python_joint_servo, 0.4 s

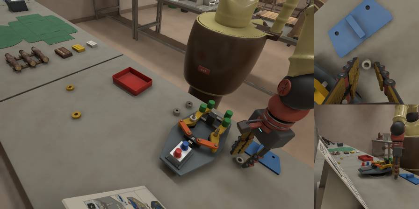R joints -32 34 37 81 0 28 -108, 529 313 37, 0 0 -100, 65 76 0, 36. Torso joints 273. Base. Camera 927 226 504, -60 -39 -70, -61 79 8
arm.servo_j([-0.559, 0.596, 0.643, 1.410, 0.005, 0.486, -1.881])
arm.gripper.move(0.036)
torso.move(0.273)
base.move(0.000, 0.000, 0.000)

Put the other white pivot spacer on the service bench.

arm.servo_j([-0.514, 0.430, 0.625, 1.520, 0.006, 0.557, -1.819])
